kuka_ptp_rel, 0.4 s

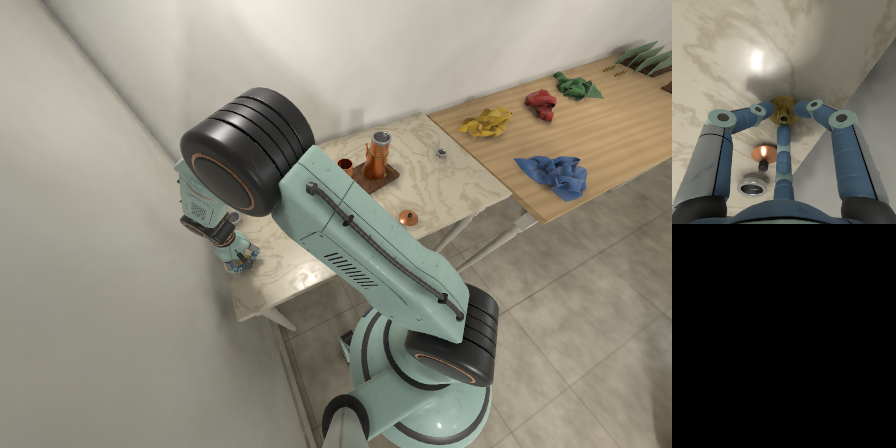R joints -39 44 97 -5 35 -38, 402 333 21, -1 0 -100, 16 99 0, 28, tips 0 -22 147, 19 11 147, -19 11 147. Torso joints 315. Base. Camera 30 181 701, 47 -22 -86, -42 -91 0

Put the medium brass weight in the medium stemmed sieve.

GRIP(10.5)
SET_thumb({thumb_x 0.0, thumb_y 9.3, thumb_z 0.3})
SET_index({index_x -7.6, index_y -4.5, index_z 0.2})
SET_middle({middle_x 9.2, middle_y -4.8, middle_z 0.2})
